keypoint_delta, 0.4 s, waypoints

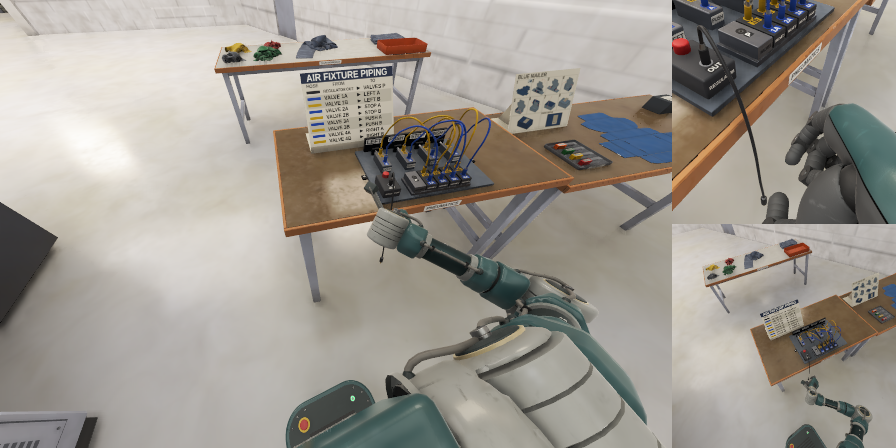R 148 543 442, -25 87 43, 89 3 46, 15, tips 17 26 106, 17 68 108, 7 43 74, -10 40 66, -21 39 59. Base. Head -23 50. Camera 1485, 0 77 63, 100 0 0

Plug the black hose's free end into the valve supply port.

R575519494503505491512506492t500500500m500500500r500500500l500499498 B500500500 E500499
